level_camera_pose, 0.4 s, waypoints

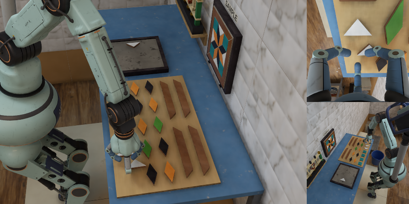R -80 969 725, 0 100 0, 94 -1 -35, 37, tips 0 -26 133, 23 13 133, -23 13 133. Base. Camera 1003, 1 69 73, 100 -1 0
R480742431500600500594499465037t500500500i500500500m500500500 B500500500

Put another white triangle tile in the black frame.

R484739432500600500594500466036
